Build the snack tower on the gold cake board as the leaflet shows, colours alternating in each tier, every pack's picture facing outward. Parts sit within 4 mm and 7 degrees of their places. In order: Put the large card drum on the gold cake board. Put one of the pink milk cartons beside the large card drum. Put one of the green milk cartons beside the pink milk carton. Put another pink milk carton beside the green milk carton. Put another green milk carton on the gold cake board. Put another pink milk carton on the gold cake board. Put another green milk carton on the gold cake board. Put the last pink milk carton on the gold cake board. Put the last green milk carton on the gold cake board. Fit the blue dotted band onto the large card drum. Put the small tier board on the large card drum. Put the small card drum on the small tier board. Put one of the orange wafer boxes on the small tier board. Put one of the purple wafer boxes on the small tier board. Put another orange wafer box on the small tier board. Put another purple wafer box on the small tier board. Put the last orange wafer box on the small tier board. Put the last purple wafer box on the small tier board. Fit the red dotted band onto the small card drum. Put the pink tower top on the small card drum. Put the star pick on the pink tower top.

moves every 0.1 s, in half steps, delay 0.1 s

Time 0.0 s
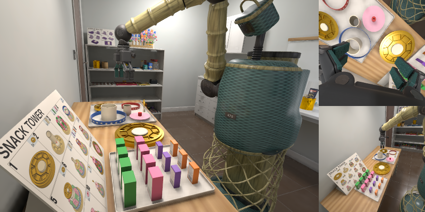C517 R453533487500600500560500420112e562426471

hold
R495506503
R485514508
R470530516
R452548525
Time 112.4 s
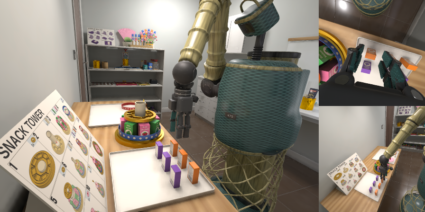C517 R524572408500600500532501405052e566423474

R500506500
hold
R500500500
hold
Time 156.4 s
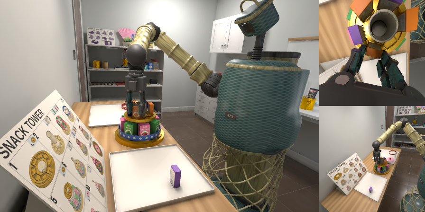C517 R477559432500600500598500480041e487465546

R500488500
R500474500
R503456497
R507444490500504500500e513482500
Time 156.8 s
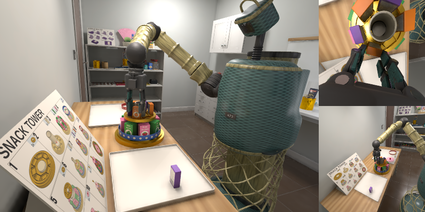C517 R477556432500600500598500480041e488464547

R519450473500512500500e515476480
R532468452500522500500e517468453
R545496432502530501500e518464426
R554520423502534501503e517466409
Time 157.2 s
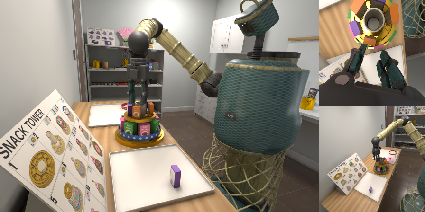C517 R481546426500600499596500471041e491459542

R558532418500536500500e517470402
R556534417498538499504e519474401
R556532417498538499500e524478400
R555534419498536499500e528482400
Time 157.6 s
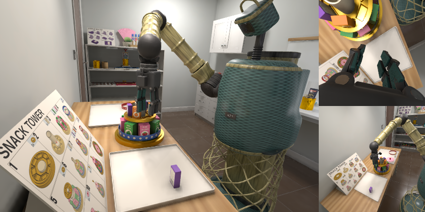C517 R493552409500600501584501446045e495452521

R556534417498536499500e531484398
R555532419500538500500e534488400
R556532417500538500500e536492400
R558534418498536499503e540496402
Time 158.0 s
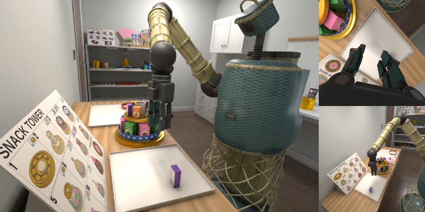C517 R505559391500600501566501425045e502448499

R555534419497536501500e544496403
R553532420497536501500e546502408
R548534429498532499500e541508417
R539538443498526499500e533512429
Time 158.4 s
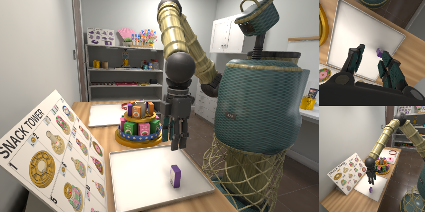C517 R517566373500600501543501410048e512448477

R521534467498516499500e517510455
R508524488e505508478
R500514500e497506495
R499508502
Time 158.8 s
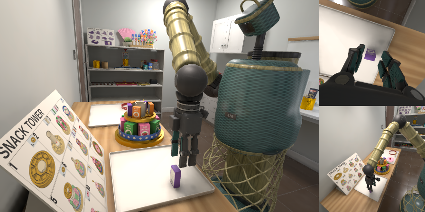C517 R522573365500600500531500405048e517450466

R500504500
hold
hold
hold
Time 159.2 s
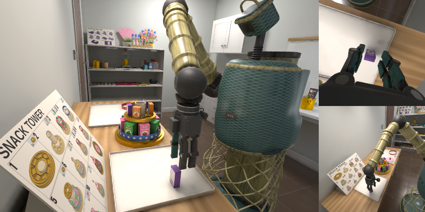C517 R522574365500600500532500405048e516451466

R500508500
R499520502
R499536502
R500544500500498500500
R500536500
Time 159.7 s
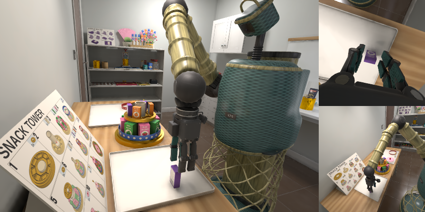C517 R522579366500600500532500405048e516452464

R500522500e494510492
R500510500e495508496
R500506500e497504497
Re498500499
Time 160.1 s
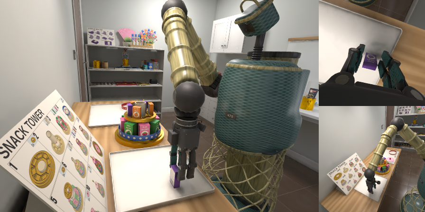C517 R522584365500600500533500405048e515455461

R500500500500500500485
hold
hold
hold
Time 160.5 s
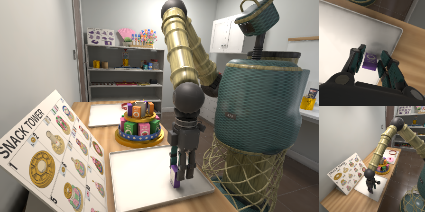C517 R522585365500600500533500405035e515455461

hold
hold
R500486500
R499472502500502500500
R495454515500508500500
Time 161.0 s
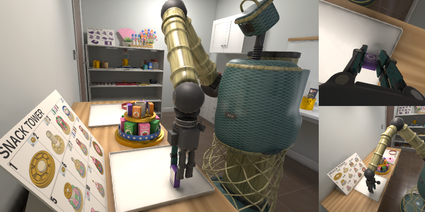C517 R522584365500600500533500405035e515454462

R487444534500514500500e506466548
R477444560500524500500e505456569
R469454584500534500500e510452581
R464460593500538500500e512452586
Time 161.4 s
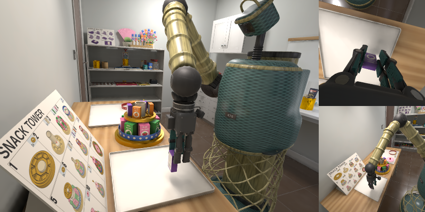C517 R519573373500600500522500402035e516447472

R463460595502540501500e516454587
R464460593502540501500e519456586
R464460593502540501500e522458587
R464458593502540501500e525462586
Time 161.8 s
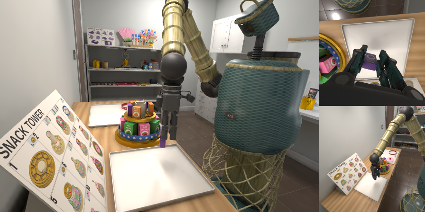C517 R511564393500600500492499400035e520437491

R463458595502540501500
R463460595500540500500
R464460593502540501500e532474584
R464460593503540499500
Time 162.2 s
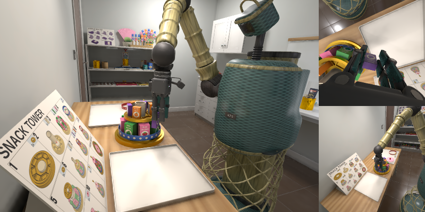C517 R503556414500600499463499407035e526429510

R463462589503538499500
R469472576502532501500
R477486558502526501500e523488539
R485504533502516501500e507496517
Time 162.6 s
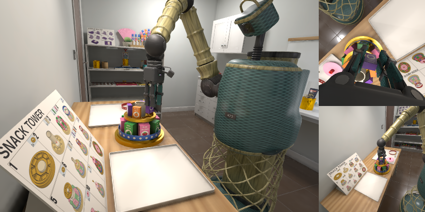C517 R496548433500600499439499420035e532425527

R494518513e499500497
R499516502e499500491
R500508500e500500494
Re499500496
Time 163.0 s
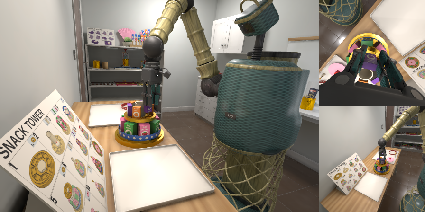C517 R494550437500600500434500425035e533425529

hold
hold
hold
hold
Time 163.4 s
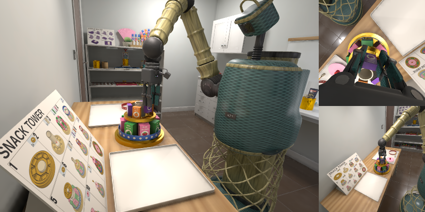C517 R494551437500600500434500425035e533425528

R502508501
R503518499
R503526499500502500500
R501532498e488506484
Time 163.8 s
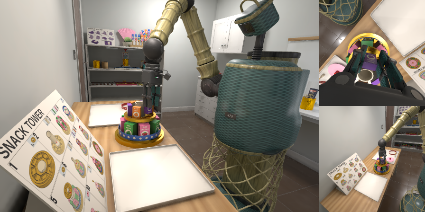C517 R494552437500600500434500425035e532425527

R500526500e487506487
R500516500e492504493
R502510501
hold
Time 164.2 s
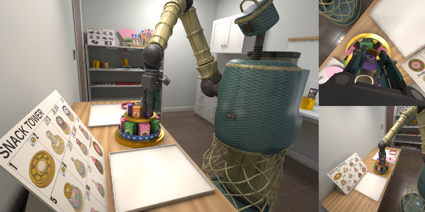C517 R494558437500600500433500426035e530426524

hold
R500500500
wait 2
R500500500500500500505
hold
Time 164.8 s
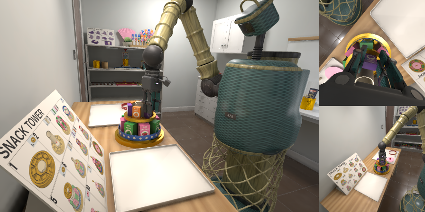C517 R494558437500600500433500425035e530426524

hold
hold
R501492498
R501480498
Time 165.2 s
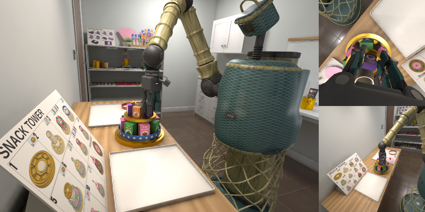C517 R494558437500600500433500426040e530426524

R499462502500498500500
R499444504500496500500e516494535
R492438518500486500500e509500556
R480444542500470500500e493512582
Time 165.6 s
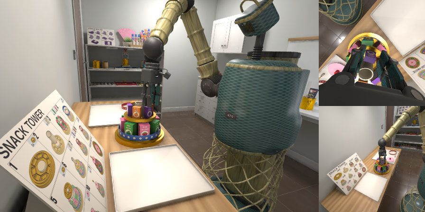C517 R494549438500600500435500424040e533425529

R468466567500454500496e471528602
R458498585502440501500e453546613
R454520592502434501500e446560615
R454530592500434500500e449568614
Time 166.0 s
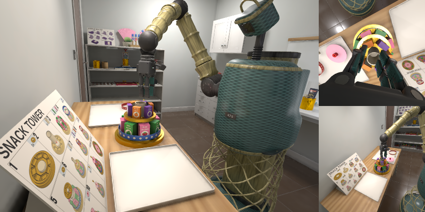C517 R486544453500600500468500405036e528431550

R459530588500438500496e458566604
R465526575502446501500e467564588
R468522567502450501500e466574588
R469522564502454501500e457596595
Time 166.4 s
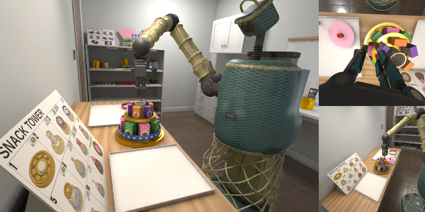C517 R477550471500600499511499401032e518445573

R468522565502454501500e451616600
R468524565502454501495e454630597
R469522564502454501500e462636591
R469522564501452503500e469642583
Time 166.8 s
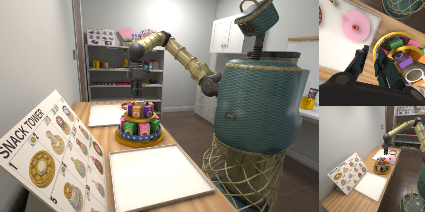C517 R470555485500600499545499410027e509470595

R468522565502452501500e476644574
R468522567502452501500e484648564
R465524569502450501500e492646556
R464524572502446501496e499646548
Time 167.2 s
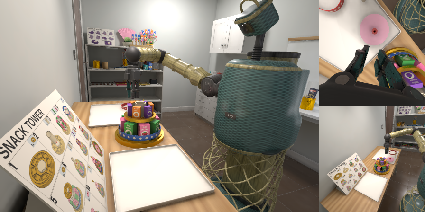C517 R463559500500600499574499432027e504502612

R462526578502442501500e504652539
R461528582502440501494e510650533
R457530587502438501500e519634527
R455530593504434501500e531610527
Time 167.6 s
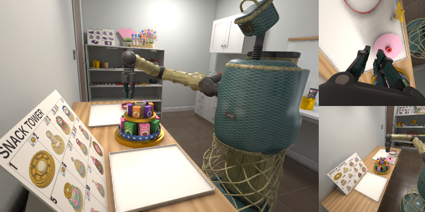C517 R455565517500600499595499470020e505536621

R454532597504432501500e536582524
R455530595502432501495e540560525
R455530595502432501500e539550523
R456528591503436503500e534546517
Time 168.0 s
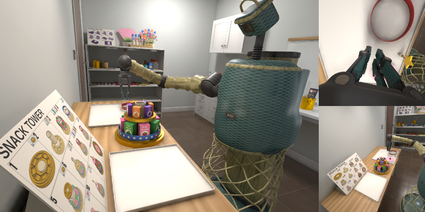C517 R445572538501600499598499520015e512556627

R460530578503442503500e531528516
R470532560502454501500e526506517
R483530534502474501500e520494515
R495520509e510494507
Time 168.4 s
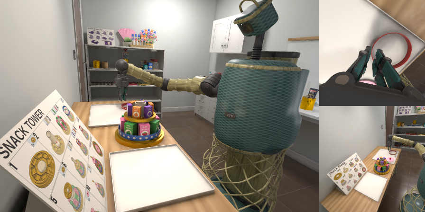C517 R437579554501600499583500555015e519562630

R501510496501498503500
R504504493
hold
R504496493502500501500
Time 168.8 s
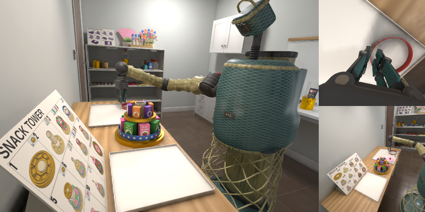C517 R436582555500600499582500557015e520562631

hold
hold
hold
hold
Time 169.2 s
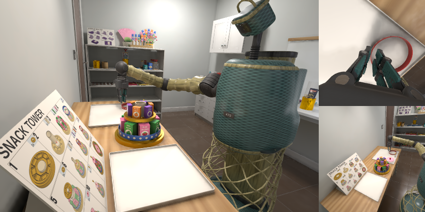C517 R437582554500600500582500557015e520561631

hold
R500504500
hold
hold
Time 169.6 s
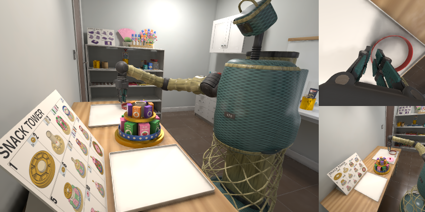C517 R437582554500600500582500557015e520561631

R499504502
R499510502
R501518503
R501532503
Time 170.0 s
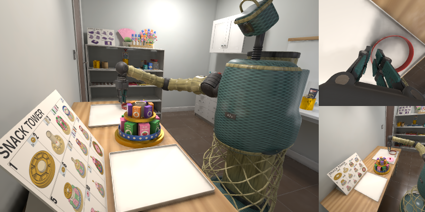C517 R437583554500600500582500557015e521562632

R501540503
R501534503
R502520501
R503508499
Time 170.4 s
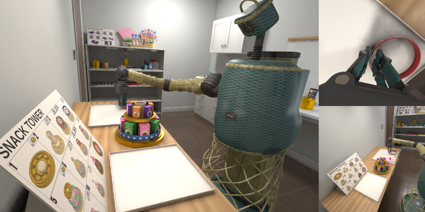C517 R437591555500600500582500557015e523564632

hold
R502498494
hold
hold
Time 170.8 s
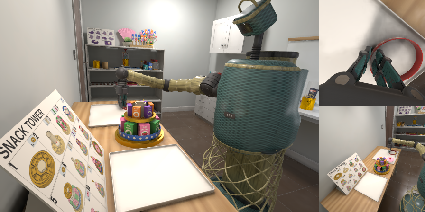C517 R437592555500600500582500557015e523564633

R503496497500500500485
hold
hold
hold
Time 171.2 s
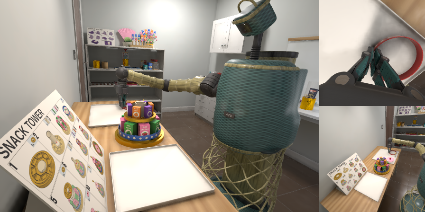C517 R437591554500600500582500557006e523564632

R503500499
hold
hold
hold
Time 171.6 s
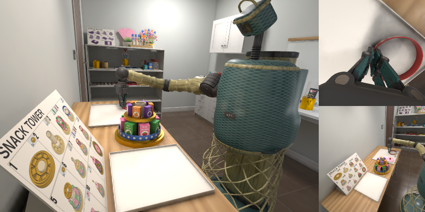C517 R437591554500600500582500557006e523564632

hold
hold
R499502502
hold
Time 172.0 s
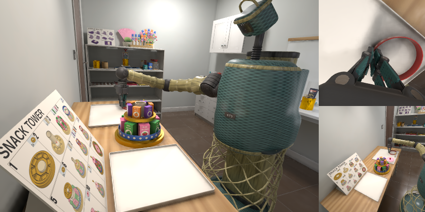C517 R437591554500600500582500557006e523564633

hold
hold
R500488500
R500472500
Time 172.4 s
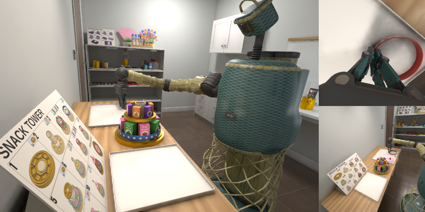C517 R437591555500600500582500557006e523564633

R501454496
R502438492
R507422477
R514414456
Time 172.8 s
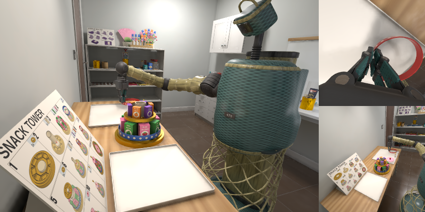C517 R437580554500600499582500557006e521562632

R520426433
R524440413
R527456402
R529466398
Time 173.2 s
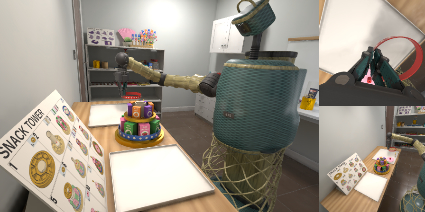C517 R440566539500600500582500557006e512550627

R529470398
R526472399
R525474401
R523474402
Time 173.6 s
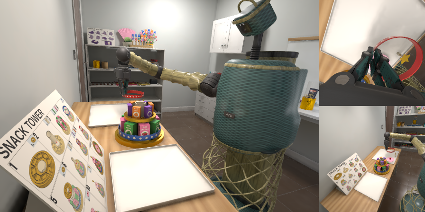C517 R447559517500600501582500557006e503534619

R522474406
R519476409
R518476411
R522474404
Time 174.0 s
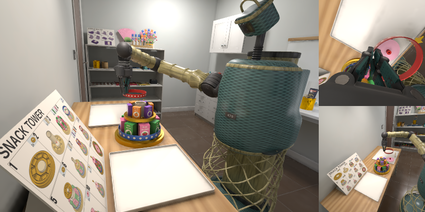C517 R452553496500600501582500557006e494519608

R526470399
R527470397
R526470399
R523470402e473442420
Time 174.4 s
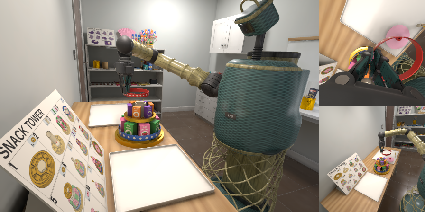C517 R458546475500600501582500557006e487503593

R522472404e476450419
R523472402e481448416
R525472403e483450415
R525480409e486458418
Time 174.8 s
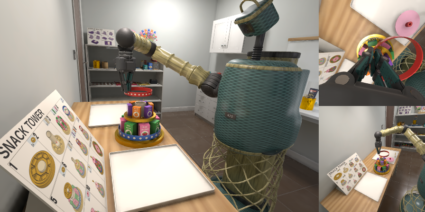C517 R463540454500600501582500557006e482490575

R517506428e487476435
R512530449e487494456
R505534477
R502526494
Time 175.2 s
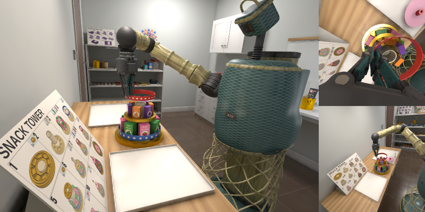C517 R466543440500600501582500557006e479484560

R502516501
R500508500
R501504498
hold
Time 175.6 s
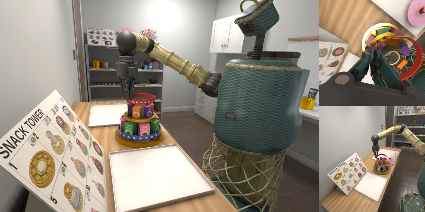C517 R466546440500600500582500557006e478485559

hold
R500498500
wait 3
R501498498
hold
hold
R502498501
hold
R502504501
